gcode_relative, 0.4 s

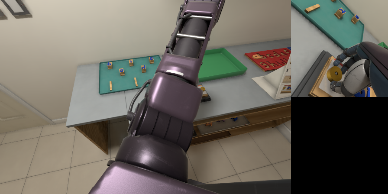R 68 -517 52, 1 -2 -100, 43 -90 2, 24, tips 9 21 103, 22 61 105, 2 54 103, -8 35 47, -18 35 43. Base. Head -74 53. Camera 68 -76 593, 16 -58 -80, -96 -27 0

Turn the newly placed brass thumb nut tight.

G91 G1 X-1.3 Y0.2 Z0.5 A0.1 B-0.1 C30.7 S32.6
M100 (thumb) 2.9 -2.1 0.9
M100 (index) -0.9 -2.4 0.0
M100 (middle) 2.2 3.6 1.4
M100 (ring) 0.1 -1.1 5.1
M100 (little) -0.4 -1.2 4.7
